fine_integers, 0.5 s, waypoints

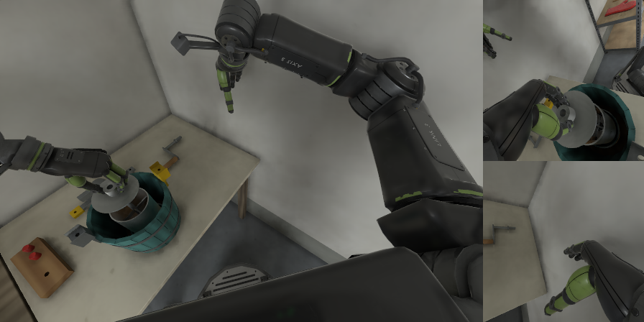R 555 -73 1150, 0 -1 -100, 100 0 0, 96, tips 15 -12 123, 21 106 124, 4 106 125, -13 107 122, -28 104 102. L 383 262 1039, 0 -1 -100, -10 99 -1, 23, tips 15 -27 124, 24 -65 125, 6 -65 125, -10 -43 56, -22 -42 51. Base. Camera 97 -14 1434, 60 -13 -79, -22 -98 0
55462,-7279,114959,22154,22164,-74,9600,1495,-1199,12308,2111,10566,12424,395,10619,12530,-1254,10669,12162,-2815,10436,10223,38265,26231,103912,-1650,31341,-91,2307,1460,-2676,12407,2380,-6470,12503,646,-6498,12507,-995,-4294,5618,-2185,-4169,5081,0,0,0

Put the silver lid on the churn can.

55432,-7267,114973,22158,22169,-55,9600,1493,-1193,12310,2112,10562,12425,393,10616,12531,-1256,10666,12164,-2816,10434,10224,38247,26240,103326,-1619,31174,-53,812,1615,-4767,11799,2168,-5376,12141,636,-5492,12108,-1006,-4317,5613,-2115,-4089,5148,-3,1,-2
